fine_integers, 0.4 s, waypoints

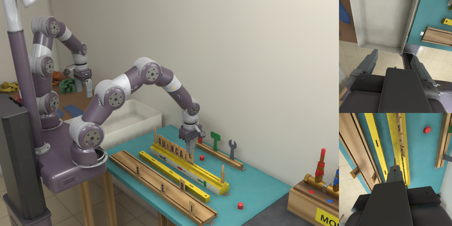R 518 -245 995, 7 7 -100, 100 0 7, 3. L 333 347 1150, 0 0 -100, 0 -100 0, 94. Base. Camera -475 -1314 1860, 58 70 -42, 76 -64 -2
51799,-24505,99483,-22106,-22201,-1539,273,33343,34716,114998,31391,-6,-5,9400,0,0,0

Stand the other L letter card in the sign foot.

54835,-24738,96514,-22155,-22308,-2022,0,33359,34758,114978,31398,-5,-21,9400,-17,19,0
